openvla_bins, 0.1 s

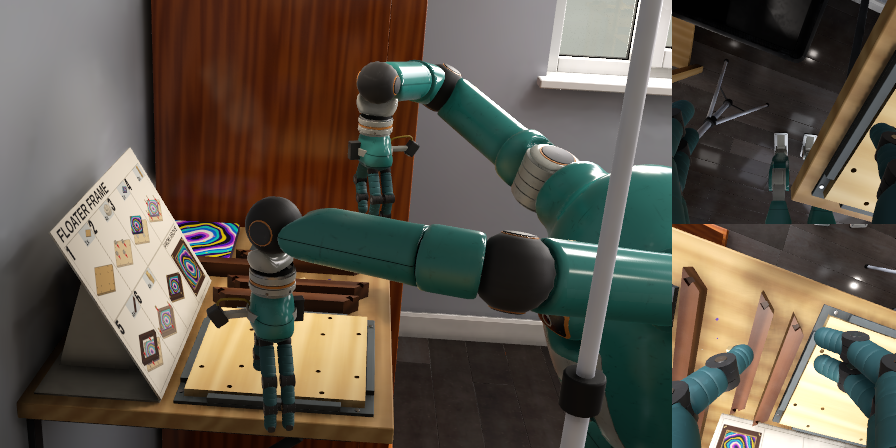R 60 -22 1568, -5 93 36, 34 36 -87, 45, tips 0 -32 146, 12 30 146, -12 30 146. L -90 220 1168, -5 93 35, -25 -35 90, 126, tips 0 75 145, 12 -74 147, -12 -74 147. Base. Camera 736, 5 -93 -36

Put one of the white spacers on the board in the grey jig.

118 127 147 128 127 126 92 128 128 128 128 128 128 128 128 128 128 128 128 128 128 128 255 128 128 128 128 128 128 128 128 128 128 128 128
